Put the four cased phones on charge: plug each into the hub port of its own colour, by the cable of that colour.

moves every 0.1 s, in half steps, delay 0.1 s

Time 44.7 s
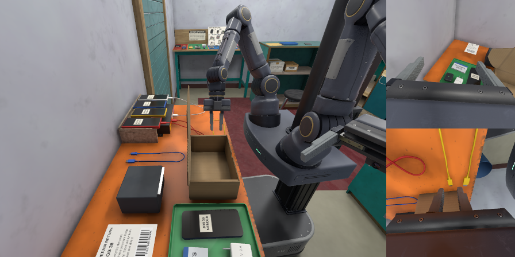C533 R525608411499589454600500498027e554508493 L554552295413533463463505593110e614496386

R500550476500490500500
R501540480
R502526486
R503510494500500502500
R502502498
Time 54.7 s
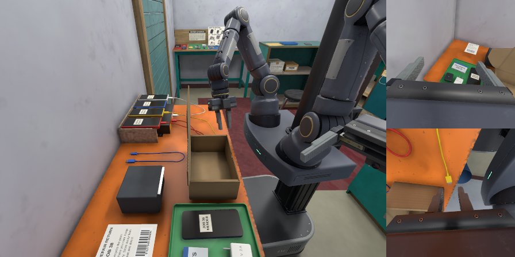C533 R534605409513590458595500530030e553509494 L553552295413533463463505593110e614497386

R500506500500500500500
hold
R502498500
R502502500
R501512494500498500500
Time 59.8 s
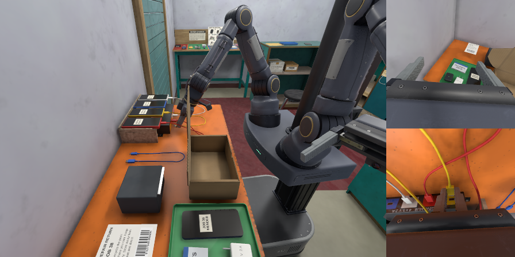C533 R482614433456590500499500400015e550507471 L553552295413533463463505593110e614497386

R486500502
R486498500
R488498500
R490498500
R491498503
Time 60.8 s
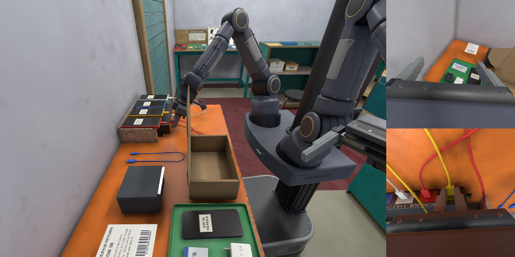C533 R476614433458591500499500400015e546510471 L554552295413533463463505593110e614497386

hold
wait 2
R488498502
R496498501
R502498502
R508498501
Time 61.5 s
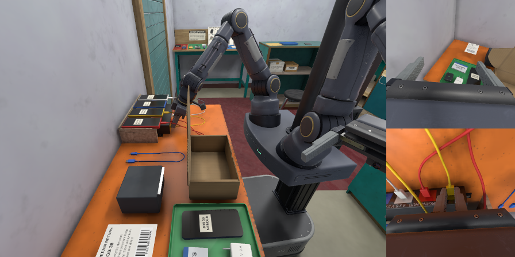C533 R476614433457590500499500400015e546510471 L554552295413533463463505593110e614497386

R510498502
hold
hold
R504498501500500500500
hold
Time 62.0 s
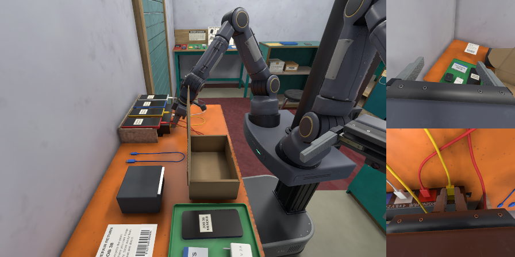C533 R476614433455590500500500400015e547509471 L553552295413533463463505593110e614497386

hold
hold
R502498500500500500500
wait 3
R502498500500500500510
hold
hold
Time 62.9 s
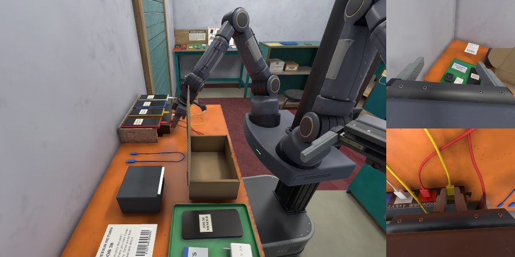C533 R476614433455590500499500400015e547509470 L553552295413533463463505593110e614497386

hold
hold
hold
R516480503500500498500
R528456503
R534428502500500500503
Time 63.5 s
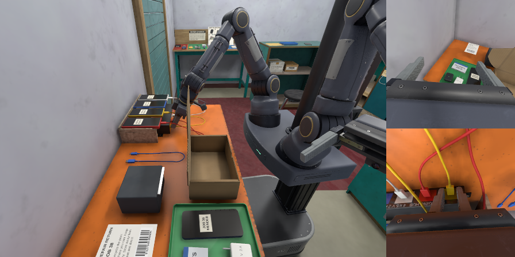C533 R477613433456590500500500400025e548509471 L553552295413533463463505593110e614497386

R533410497
R517408485
R493414468
R466434448500500498500
R445460432
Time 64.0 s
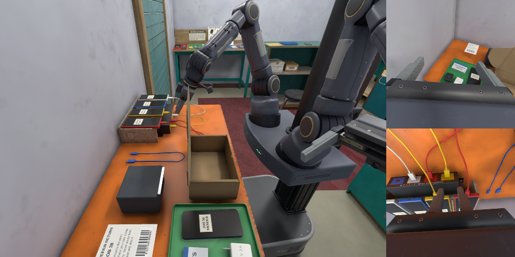C533 R482591429456590500500500400028e558503478 L554552295413533463463505593110e614497386

R434478424500500498500
R434490424500498498500
R432496422500498498500
R432498422
R430498419498498500500
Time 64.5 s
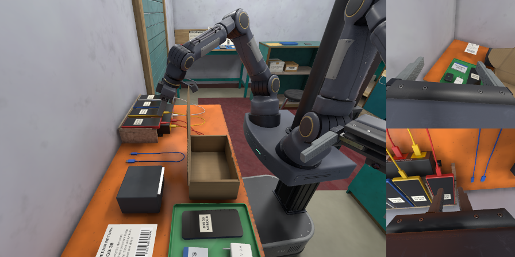C533 R465585410459591500500501400028e544512462 L553552295413533463463505593110e614497386

R432504424498498500500
R444530438
R459558453500500500500
R474574473
R484582489498500500500
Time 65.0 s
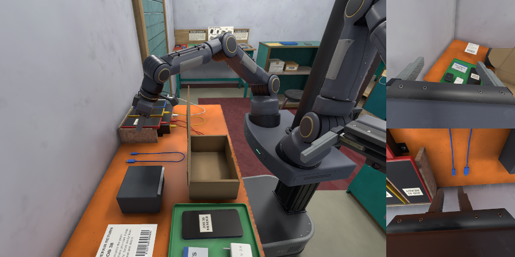C533 R449592391461592500501500400028e531531443 L553552295413533463463505593110e614497386

R490564500
R493540503
R498516502
hold
hold
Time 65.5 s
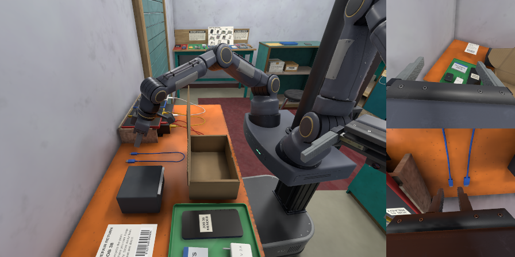C533 R446607389461592499501500400028e527538441 L553552295413533463463505593110e614497386

hold
hold
R496512501
R488528500
R480544501
R478552500
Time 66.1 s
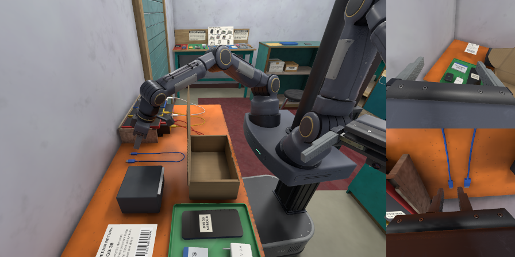C533 R444610389461592499501500400028e526540440 L553552295413533463463505593110e614497386

R484542501
R490526500
R496510501
hold
hold
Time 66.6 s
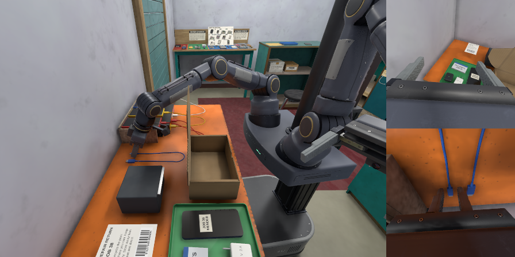C533 R440619389461592499501500400028e523548438 L553552295413533463463505593110e614497386

R502498502500500500472
hold
hold
hold
hold
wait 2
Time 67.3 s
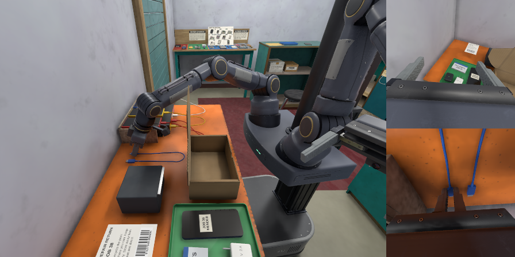C533 R440619389461592499501500400011e523548438 L553552295413533463463505593110e614497386

hold
R504476503
R508450503
R512420512
R520406524e515444531
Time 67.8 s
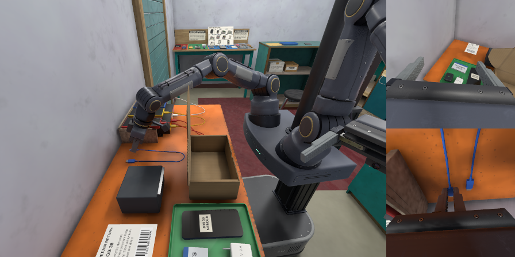C533 R441613390461592499501500400011e524546438 L553552295413533463463505593110e614497386

R533410546
R541428570
R551448584
R556464589
R560480591
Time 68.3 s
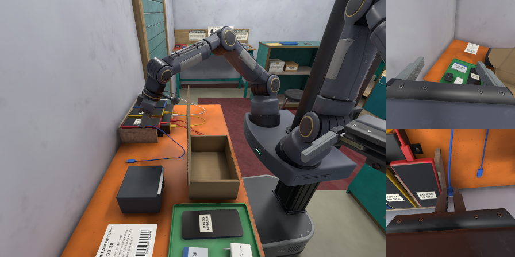C533 R451593405460592499502499400011e532525453 L553552295413533463463505593110e614496386

R561490593500502498500
R563498594
R561500593502502498500
R555504596502502500500
R548508599500502500500
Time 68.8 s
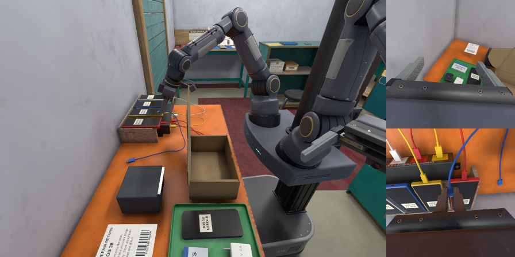C533 R467592430461592500500500400011e546510473 L553552295413533463463505593110e614496386

R538514602
R529518604
R516526598
R505530590
R497526564
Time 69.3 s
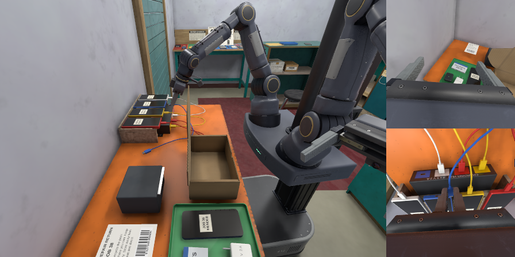C533 R474597457461592500500500400011e558505488 L553552295413533463463505593110e614496385

R497520542
R499510518
hold
hold
hold
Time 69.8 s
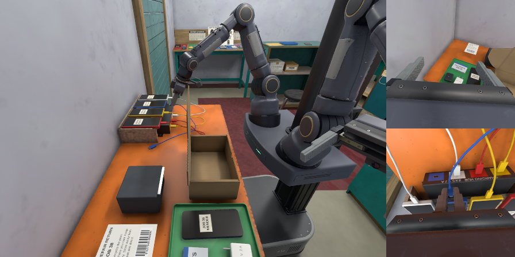C533 R474601464461592500500500400011e558506491 L553552295413533463463505593110e614496386

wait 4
R496498499
R488498498
R486498500
R488498500
R490498500
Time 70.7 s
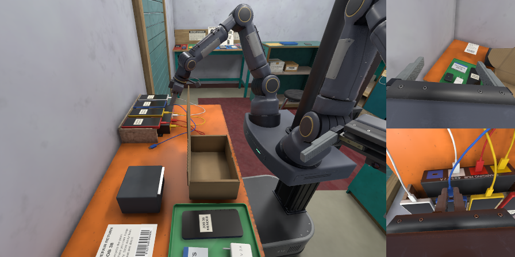C533 R471601464461592500500500400011e556506491 L553552295413533463463505593110e614496386

R490500500
R490498500
R490498500
R488498500
R486498500
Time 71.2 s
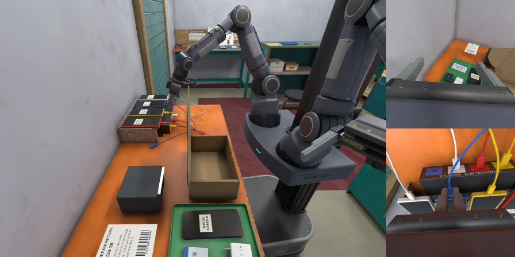C533 R469601464462592500499500400011e554507490 L554552295413533463463505593110e614496386

R482498499
R480498499
hold
R484498499
hold
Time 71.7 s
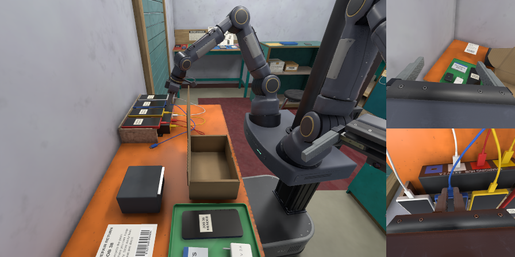C533 R468601464463593500499500400011e552508490 L554552295413533463463505593110e614496386

hold
R490498500
R496498499
R502498500
R506498499
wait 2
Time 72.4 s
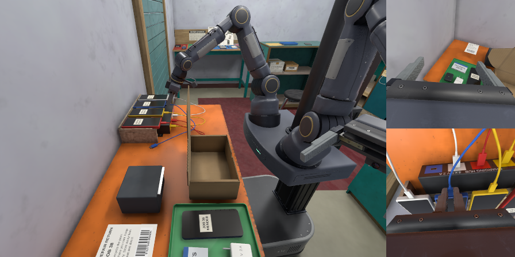C533 R468601464461592500499500400011e553508490 L553552295413533463463505593110e614496386

hold
hold
hold
R506496501
hold
hold
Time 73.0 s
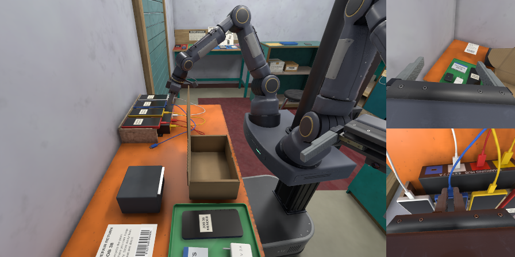C533 R468601464461592500500500400011e554507490 L553552295413533463463505593110e614496386

hold
R502498500500500500510
hold
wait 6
R500500500
hold
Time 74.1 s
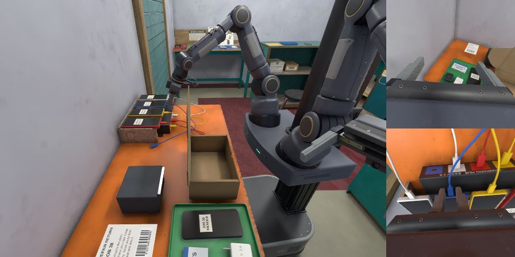C533 R469601464461592500499500400021e554507490 L553552295413533463463505593110e614496386

hold
hold
R509476497500498500523
R512452490500494498500
R506438463501480496500
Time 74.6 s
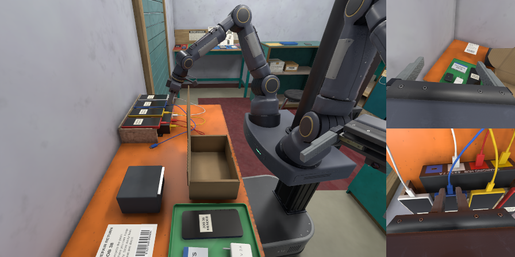C533 R469598464461592500501500400021e555507491 L553552295413533463463505593110e614496386

R499436431502464490500
R491450407502452486500
R485468396504446487500
R482484391506442487500e431538466
R481494393506444487500
